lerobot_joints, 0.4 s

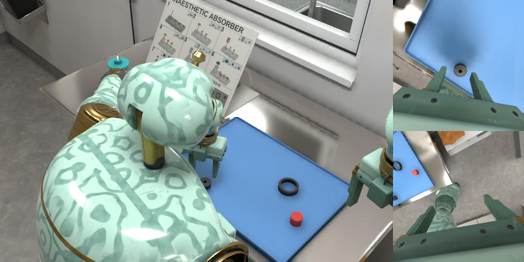R joints 141 61 -95 118 -109 141 -170, 331 -280 361, 0 0 -100, -5 -100 0, 110. L joints 64 57 -69 135 115 -121 149, 336 225 62, 0 1 -100, 57 -82 -1, 54. Torso joints 356. Base. Camera -208 -497 993, 44 61 -66, 81 -58 0
{"right_j1.pos": 141.2, "right_j2.pos": 61.4, "right_j3.pos": -95.5, "right_j4.pos": 117.8, "right_j5.pos": -108.6, "right_j6.pos": 141.0, "right_j7.pos": -170.4, "right_grip.pos": 100, "left_j1.pos": 63.7, "left_j2.pos": 57.4, "left_j3.pos": -68.6, "left_j4.pos": 134.6, "left_j5.pos": 114.6, "left_j6.pos": -120.6, "left_j7.pos": 149.0, "left_grip.pos": 50, "t1.pos": 355.8, "forward.pos": 0.0, "left.pos": 0.0, "turn_left.pos": 0.0}

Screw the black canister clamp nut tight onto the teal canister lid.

{"right_j1.pos": 141.1, "right_j2.pos": 61.5, "right_j3.pos": -95.5, "right_j4.pos": 117.8, "right_j5.pos": -108.6, "right_j6.pos": 140.9, "right_j7.pos": -170.4, "right_grip.pos": 100, "left_j1.pos": 62.2, "left_j2.pos": 55.7, "left_j3.pos": -69.3, "left_j4.pos": 134.4, "left_j5.pos": 111.7, "left_j6.pos": -119.4, "left_j7.pos": 150.1, "left_grip.pos": 50, "t1.pos": 355.8, "forward.pos": 0.1, "left.pos": 0.0, "turn_left.pos": 0.0}
